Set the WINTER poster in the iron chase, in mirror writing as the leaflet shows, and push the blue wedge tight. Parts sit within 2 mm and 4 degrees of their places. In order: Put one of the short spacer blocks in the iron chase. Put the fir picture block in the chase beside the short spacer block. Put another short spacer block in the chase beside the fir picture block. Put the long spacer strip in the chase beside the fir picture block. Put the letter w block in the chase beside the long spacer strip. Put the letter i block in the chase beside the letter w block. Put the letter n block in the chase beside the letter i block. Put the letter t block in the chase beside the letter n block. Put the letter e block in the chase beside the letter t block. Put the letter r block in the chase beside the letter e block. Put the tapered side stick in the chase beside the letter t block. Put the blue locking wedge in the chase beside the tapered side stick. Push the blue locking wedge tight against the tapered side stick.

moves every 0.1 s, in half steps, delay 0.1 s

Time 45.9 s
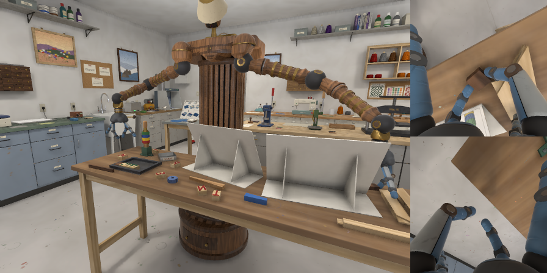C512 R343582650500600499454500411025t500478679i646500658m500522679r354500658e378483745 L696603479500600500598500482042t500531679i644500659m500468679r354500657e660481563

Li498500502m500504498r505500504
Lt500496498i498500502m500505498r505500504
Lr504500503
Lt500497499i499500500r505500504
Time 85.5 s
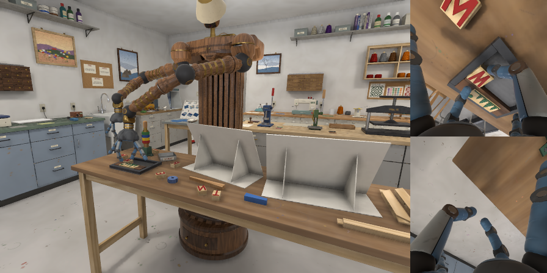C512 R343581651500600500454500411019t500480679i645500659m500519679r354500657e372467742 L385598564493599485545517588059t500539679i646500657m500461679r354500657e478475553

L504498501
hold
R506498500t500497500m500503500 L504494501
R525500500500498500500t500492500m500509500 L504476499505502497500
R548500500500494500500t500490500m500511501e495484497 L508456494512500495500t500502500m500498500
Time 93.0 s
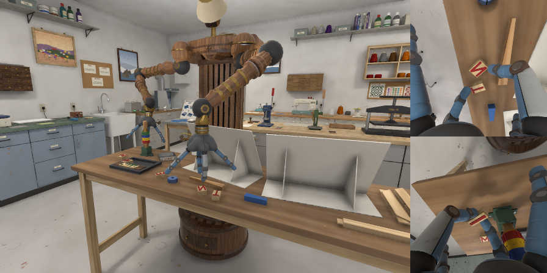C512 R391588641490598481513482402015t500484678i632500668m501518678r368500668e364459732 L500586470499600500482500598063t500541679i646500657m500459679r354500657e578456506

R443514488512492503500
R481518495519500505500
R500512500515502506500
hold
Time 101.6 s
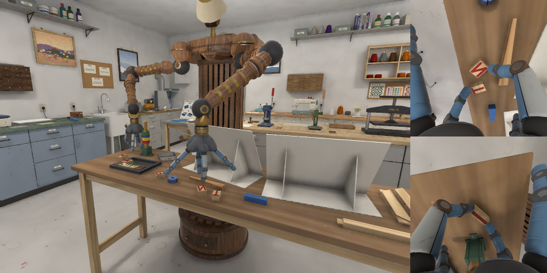C512 R376597637500600500599500513047t500468679i635500666m500534679r364500666e356459714 L499586469499600500482500598063t500541679i646500657m500459679r354500657e578456506

R460452432500474500500
R452484403500466500500
R475498386500462500500
R505498382500462500500
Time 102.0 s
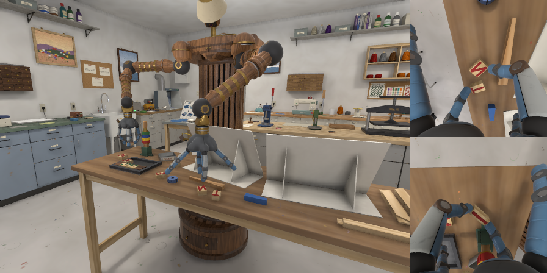C512 R369588626500600500596500527047t500468679i635500666m500534679r365500666e352450701 L500586470499600500482500598063t500541679i646500657m500459679r354500657e578456506

R528496383500462500500
R536496383500462502500
R539496386500464502500
R542498385498464500500e506514380
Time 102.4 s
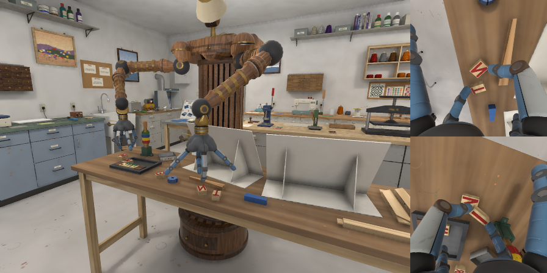C512 R371588600501600501584499554047t500468679i635500666m500534679r364500666e349453676 L499586469500600500482500598063t500541679i646500657m500459679r354500657e578456506

R554498392498462500500
R568498404498462501500
R578498427498466501500
R579498450500470502500e520512422
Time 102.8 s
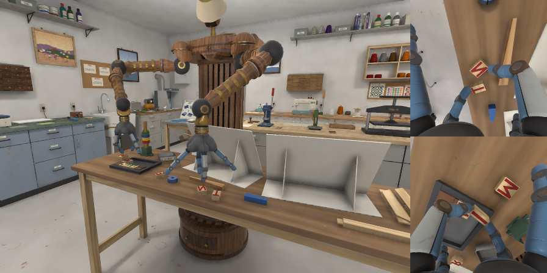C512 R384588573500600501562499578047t500468679i635500666m500534679r364500666e351456651 L499586469499600500482500598063t500541679i646500657m500459679r354500657e578456506

R559504470498478501500e517510442
R535512484497486503500
R515510498498494501500
R504502501498498500500
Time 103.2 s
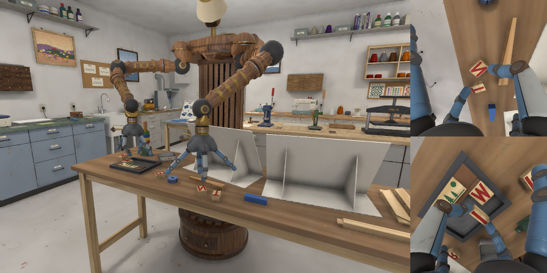C512 R396589565499600500548501588047t500468679i635500666m500534679r364500666e355458639 L500586469499600500482500598063t500541679i646500657m500459679r354500657e578455506

hold
hold
hold
R501498502
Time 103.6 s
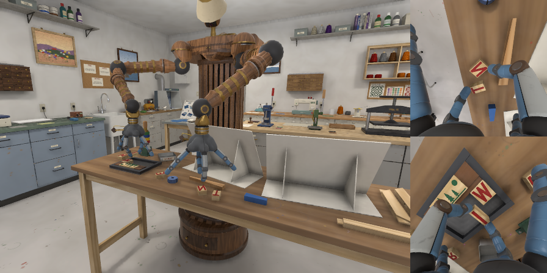C512 R397590564499600500547501588047t500468679i635500666m500534679r364500666e355459639 L499586469499600500482500598063t500541679i646500657m500459679r354500657e578456506

hold
R499498504
hold
hold
hold
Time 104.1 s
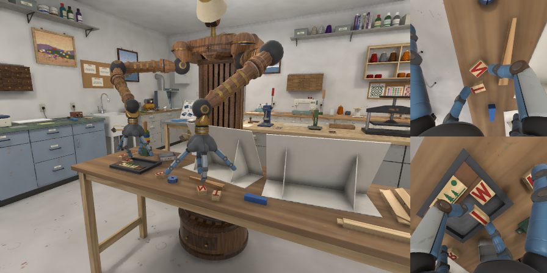C512 R397590565499600499547501588047t500468679i635500666m500534679r364500666e355459639 L500586469499600500482500598063t500541679i646500657m500459679r354500657e578456506

R500522500
R498546500
R500550502
R500540502
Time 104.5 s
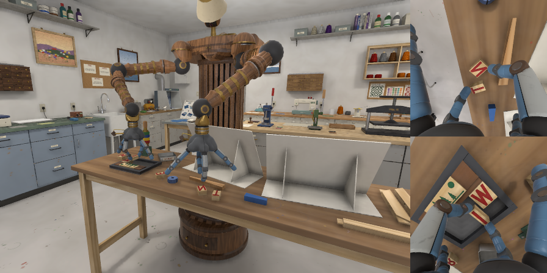C512 R396596564499600500547501588047t500468679i635500666m500534679r364500666e355463639 L500586469499600500482500598063t500541679i646500657m500459679r354500657e578456506

R495524505i501500500m500496499
R492508506t500502499m500497499
R495500505t500501500i499500500m500499500
R499498504t500499500m501500500
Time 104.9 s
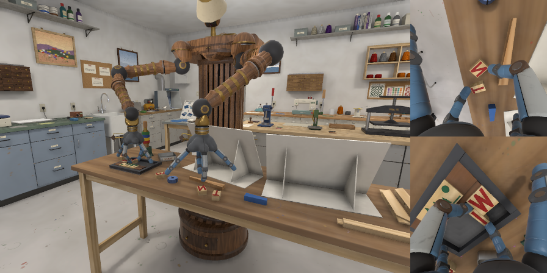C512 R395601565499600500547501588047t500468679i636500666m500534679r364500666e356467639 L499586469499600500482500598063t500541679i646500657m500459679r354500657e578455506

Rt500498500m500501500
Rt500498500m500502500
Rt500497500i501500500m500503500
Rt500496500m500504500
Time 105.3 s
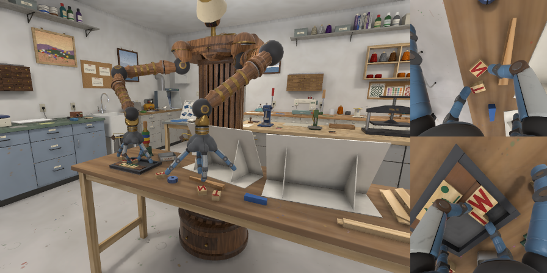C512 R395601565499600499547501588050t500466679i634500666m500535679r364500666e356467639 L500586469499600500482500598063t500541679i646500657m500459679r354500657e578456506

Rt500495500
hold
hold
R500498502498500501500t500497500m500502500
R501494502493500504500
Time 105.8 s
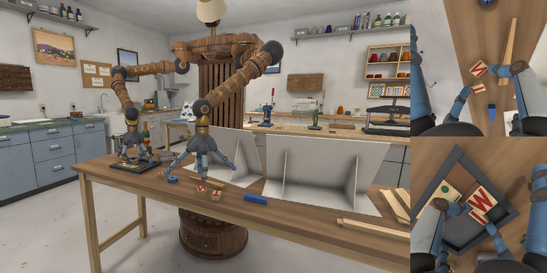C512 R395601565499600499547501588056t500462679i635500666m500538679r364500666e356467639 L500586469499600500482500598063t500541679i646500657m500459679r354500657e578456506

R503490505485498509500e495494513
R505488505481498510500t500498501e493496521
R501488502482498508500t500500501e495502521
R491492485488500505500t500501500i504500497r496500497
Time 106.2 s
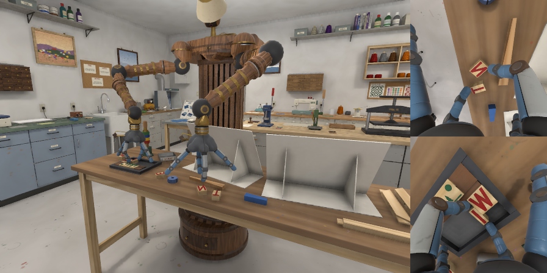C512 R395599565494599490546512588060t500460679i635500666m500539679r364500666e355466643 L499586469499600500482500598063t500541679i646500657m500459679r354500657e578456506

R481496470i507500494m500499500r493500494
R482498473t500501500i508500494r492500494
R489498485i506500495
R496498493r496500497
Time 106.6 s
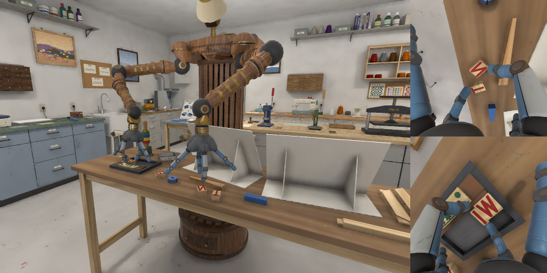C512 R392598560492599485545517587059t500461679i641500661m500539679r359500661e355466642 L499586469499600500482500598063t500541679i646500657m500459679r354500657e578456506

R497498497i501500499
R501498504i504500496
R505498512
R506498510
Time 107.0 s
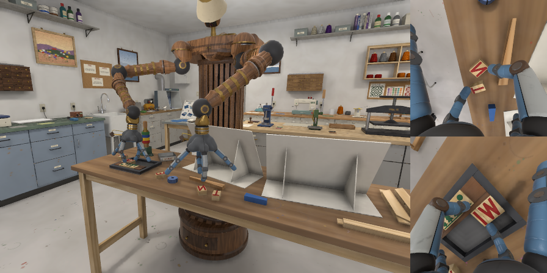C512 R391598559492599485545517587060t500461679i642500661m500540679r355500658e355466642 L500586470499600500482500598063t500541679i646500657m500459679r354500657e578456506

Ri505500496
hold
Rr500500499
R501494502i501500499 L501502502t500499500m500501500
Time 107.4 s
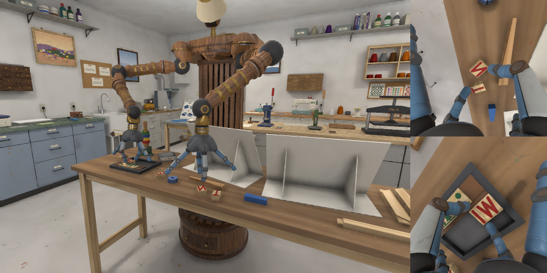C512 R392598560492599485545517587058t500461679i645500658m500539679r355500658e354466643 L499586469499600500482500598063t500541679i646500657m500459679r354500657e578456506

R502470500507500496500r498500498 L501520502
R502450500515498491500r497500497 L501540502
R502462499512498493500r497500497 L503552503499500498500
R502486500r495500496 L503552503
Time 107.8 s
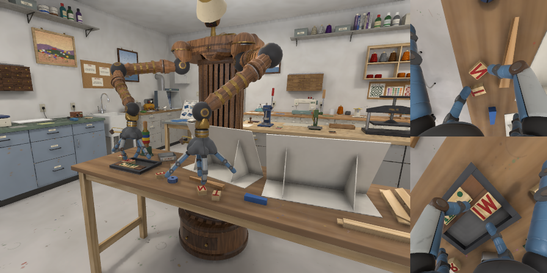C512 R392592561495599490545511588058t500461679i647500657m500539679r358500661e354460641 L499591470499600500482500598061t500540679i646500657m500459679r354500657e577459506

Rr495500496 L501546502e492558506
L501534502e500554508
L501518502e497530505
Rr499500499 L502504500e493510502
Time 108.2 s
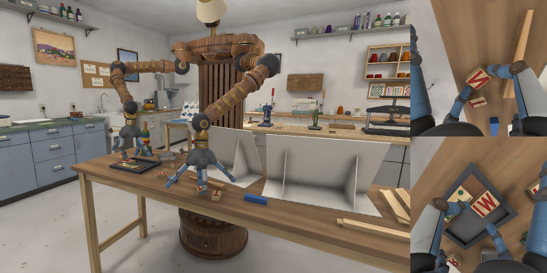C512 R392591561496600492545509589058t500461679i647500657m500539679r355500659e354459640 L500601470501600500482500598061t500540679i646500657m500460679r354500657e576470508

hold
Lt500497500m500503500
L500498502t500494500m500505500
Lm500505500
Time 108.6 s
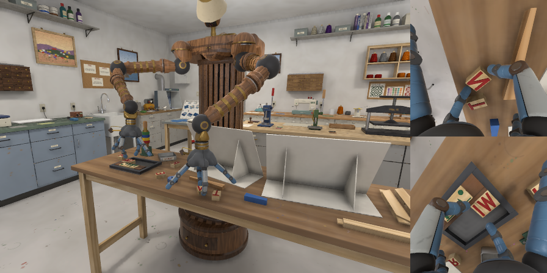C512 R392591561496600492545509589058t500461679i647500657m500539679r354500657e355459640 L500602470501600499482501598060t500540679i646500657m500460679r354500657e576470508

Lt500494500m500505500
Lt500495500m500505500
L501498502t500499499m500502499
Lt500498498i496500503m500504498r504500503
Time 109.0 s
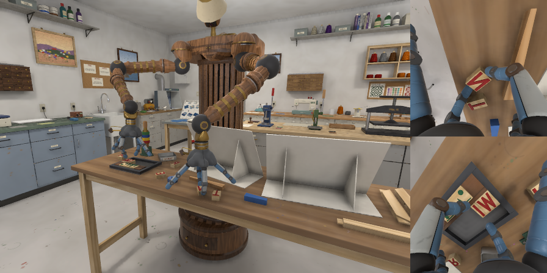C512 R392591561496600492545509589058t500461679i647500657m500539679r354500657e354459640 L500602470501600499482501598047t500532680i646500657m500466679r354500657e576470508

Li493500506r507500506
Lt500496499m500504499
Li495500504r505500504
Li495500504m500504499r505500504
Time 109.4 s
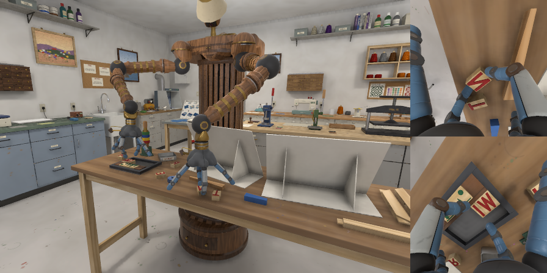C512 R392591561496600492545509589058t500461679i647500657m500539679r354500657e354459640 L500602470501600499482501598047t500532679i640500662m500466679r360500663e576470508

R501496502 L501494502
R495484513500504500500 L501476502
R486474530500508500500 L499452504
R470478561500512500500 L483432518500504500500e498460493
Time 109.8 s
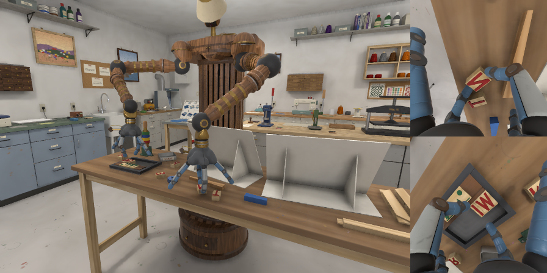C512 R391589562496600492547509588058t500461679i647500657m500539679r354500657e354458642 L500599470500600499482501598046t500532679i636500666m500466679r364500666e577469508

R457488588502516499500e479476573 L463428540500508500500e483452494
R446492606503518497500e482478588 L436452566500512500500e458474495
R440492613503520497500e486478597 L415482584500516500500e435496498
R440494615502520499500e493476601 L408500592502518500500e426510500
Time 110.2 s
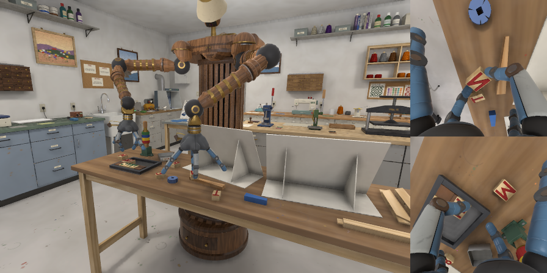C512 R381586582496600494558507581058t500461679i647500657m500539679r354500657e350452658 L489587480500600499489501599046t500532679i636500666m500466679r364500666e575459506

R440492613502518499500e498472598 L409500590502518500500e419510502
R444492614503518497500e504472596 L411498589500518500500e418512506
R442490613505520497500 L411496589500518500500e417514510
R442490613504520499500 L413498591502518500500e410516514
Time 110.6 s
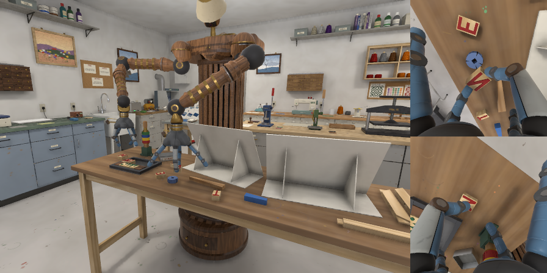C512 R367585607497600496569505572058t500461679i647500657m500539679r354500657e349445682 L468587499500600499503501600046t500532679i636500666m500466679r364500666e558460506

R442490613502520499500 L411498591500518502500e409514518
R442492613503520497500 L411498591500518502500e410516522
R443490611503518497500 L411498591500518500500e408518528
R447490602502518499500e532506595 L411498589500518500500e407518534
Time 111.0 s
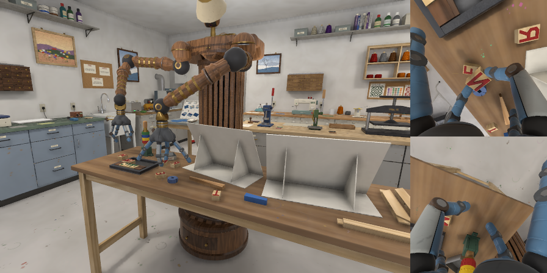C512 R353583632499600498579502561058t500461679i647500657m500539679r354500657e353438704 L447587519500600499517501599046t500532679i636500666m500466679r364500666e539462510

R456492590502516499500e533518589 L411498589501518502500e405518540
R470494569502512499500 L411496591500518502500e404518546
R481494543502506500500 L411496589500518502500e407518551
R491498518 L414500587500518502500e407520557
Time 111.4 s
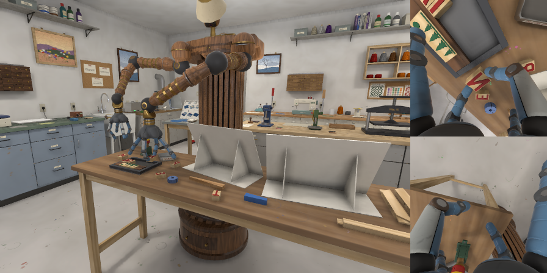C512 R344582649500600500585500552058t500461679i647500657m500539679r354500657e360438722 L426587539500600499530501595046t500532679i636500666m500466679r364500666e518465518

R499498506500502500500 L414498587500516502500e408520563
L419496583500516502500e418520564
L430498571500514502500e433518559
L454506550500510502500e451518547
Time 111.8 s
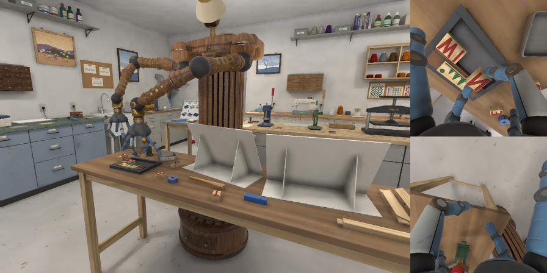C512 R342582651500600500586500551058t500461679i647500657m500539679r354500657e360437723 L407587557501600499542500591046t500532679i636500666m500466679r364500666e499469530

L476512529499508504500
L493508511
hold
hold
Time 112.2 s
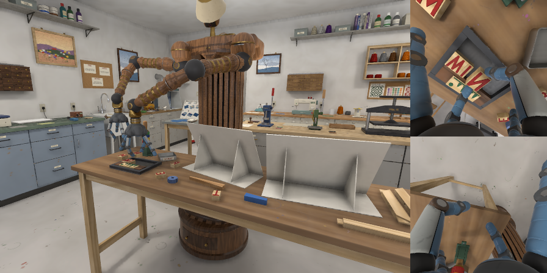C512 R343582651500600500586500551058t500461679i647500657m500539679r354500657e360437723 L401589563499600499546501589046t500532679i636500666m500466679r364500666e492471537

R502498500
hold
hold
L504524501
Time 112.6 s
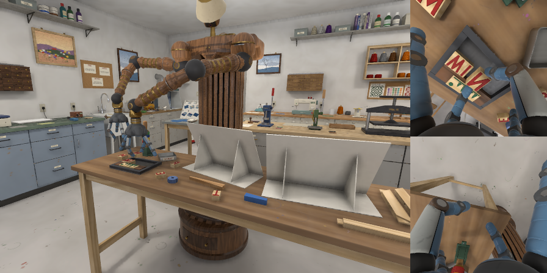C512 R342582651500600500586500551058t500461679i647500657m500539679r354500657e360437723 L401589562499600499546501589046t500532679i636500666m500466679r364500666e492471536

L506550501
L506554501499500498500e487538526
L502540500e485526525
L497522505t500498500m500505498e489518520
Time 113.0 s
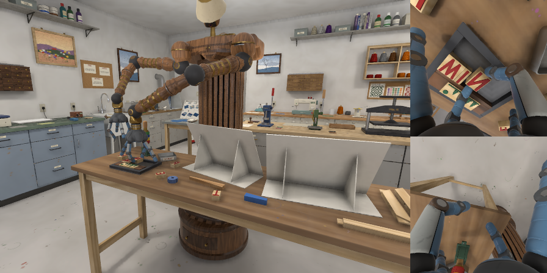C512 R342582650500600500586500551058t500461679i647500657m500539679r354500657e360437723 L402599562500600499546501589046t500532679i636500666m500466679r364500666e491477539

L494508507t500499500m500504499e490512516
Lt500499500m500501500e493506511
Lt500500499m500499500
Lt500501499m500498500
Lt500502500m500498500
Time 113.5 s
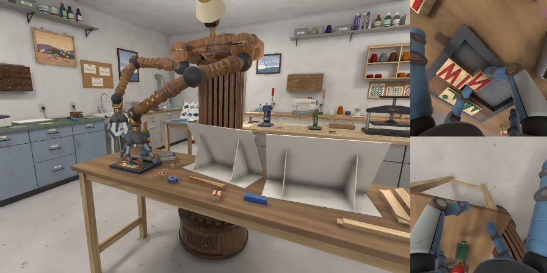C512 R343582651500600500586500551058t500461679i647500657m500539679r354500657e360437723 L401601563500600498546501589048t500533679i636500666m499465679r364500666e490479542

Lt500503500m500497500
Lt500504500m501496500
Lm501495500
hold
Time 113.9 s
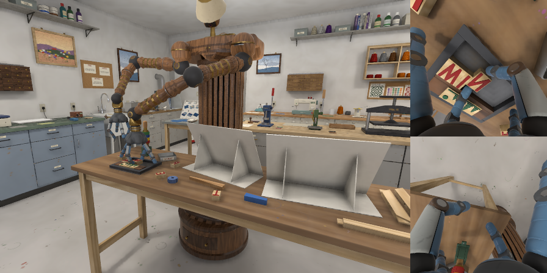C512 R342582651500600500586500551058t500461679i647500657m500539679r354500657e360437723 L401601563500600498546502589054t500536678i636500666m500463679r364500666e490479542

Lt500502500m500495500
L502498500500500502500m500495501
L506494501493500504500t500502501
L508488500485500509500t500502501
L510486501483500510500t500502501m500498501
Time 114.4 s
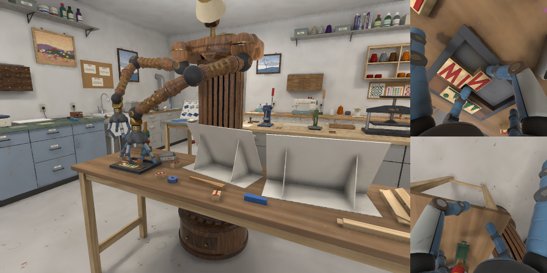C512 R342582651500600500586500551058t500461679i647500657m500539679r354500657e360437723 L401600563498600494546506589058t500537678i636500666m500459679r364500666e490478541

L507486498483500510500m500502500
L492492483488500505500i504500497m500503500r496500497e487490511
L477496469i507500494r493500494e485502517
L480498472i507500494r493500494e490508514
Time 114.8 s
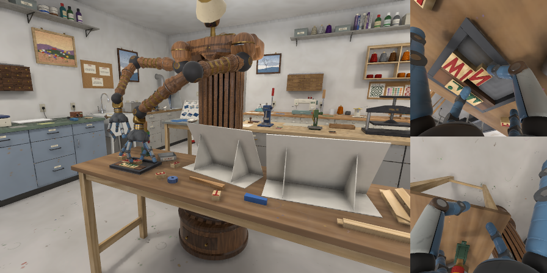C512 R343581651500600500586500551058t500461679i647500657m500539679r354500657e360437723 L400598561492598485545517587060t500539679i636500665m500459679r364500665e489473540

L491498487i505500496r495500496
L498498493
L499498496
L503498503
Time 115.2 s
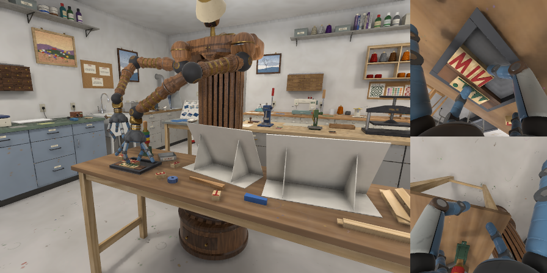C512 R342582651500600500586500551058t500461679i647500657m500539679r354500657e360437723 L397598557493599485545517587058t500539679i644500659m500461679r356500659e488474541

L508498510
L508498508
hold
hold
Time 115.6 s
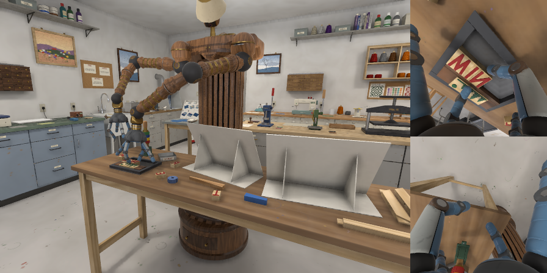C512 R342582651500600500586500551058t500461679i647500657m500539679r354500657e360437723 L398598558492598484545517587058t500539679i644500659m500461679r356500659e488474541

hold
hold
hold
L504498501
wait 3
L504474501507500498500
L507452496514498495500t500502500m500498500
L527446476512498495500i501500499m500497500r499500499e522474469
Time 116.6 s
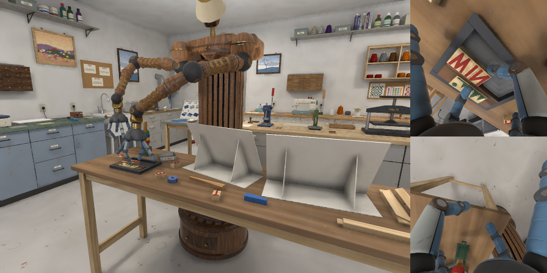C512 R342582651500600500586500551058t500461679i647500657m500539679r354500657e360437723 L398595558494599488545514588058t500539679i644500659m500461679r356500659e489473540

L553456456507498496500r498500498e543468453
L576472435505498497500i502500498e565476440
L592488420504498499500e576484437
L600496414502498499500e588486438
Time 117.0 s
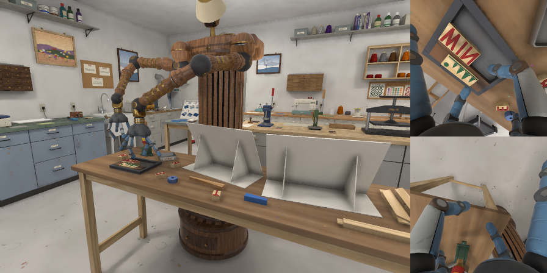C512 R342582651500600500586500551058t500461679i647500657m500539679r354500657e360437723 L411587547496600493544508589063t500541679i645500658m500458679r355500658e500466529

L602498415502498499500e588488444
L600498416503498497500e584488453
L598498414503498497500e587488458
L600498416e588490463
